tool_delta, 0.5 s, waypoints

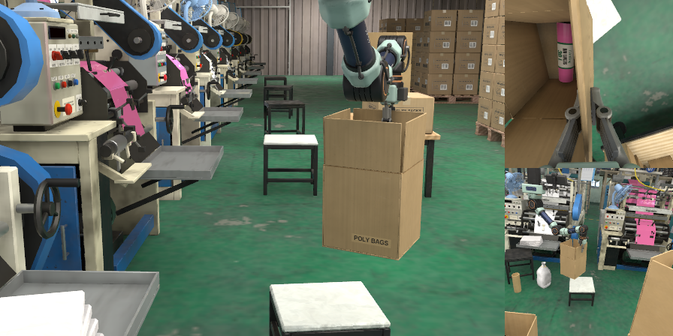R 382 253 1719, -1 100 -2, 51 2 86, 4. Base. Camera 1017, 0 20 98, 100 0 0

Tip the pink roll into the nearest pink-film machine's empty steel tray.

R501506494502501488496
